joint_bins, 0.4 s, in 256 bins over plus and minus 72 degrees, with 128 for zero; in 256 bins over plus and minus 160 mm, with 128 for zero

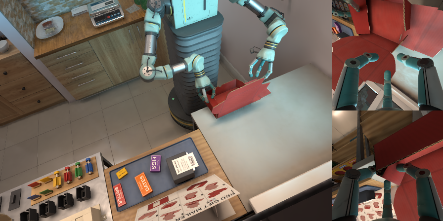R joints 56 32 -91 122 54 -105 88, 467 -96 847, 55 5 -83, 66 58 48, 42, tips 0 -28 146, 28 15 146, -25 13 147. L joints 37 43 -33 114 95 -96 29, 513 177 958, 34 -48 -81, -60 55 -58, 49, tips 0 33 146, 28 -16 147, -28 -16 147. Torso joints 425. Base. Camera 1108 -426 1802, -57 6 -82, 32 93 -16

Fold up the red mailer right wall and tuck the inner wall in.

144 124 136 113 176 127 118 75 128 128 128 129 129 128 128 128 128 128 128 128 128 128 128 128 88 128 128 128 128 128 128 128 128 128 128 128 128 128
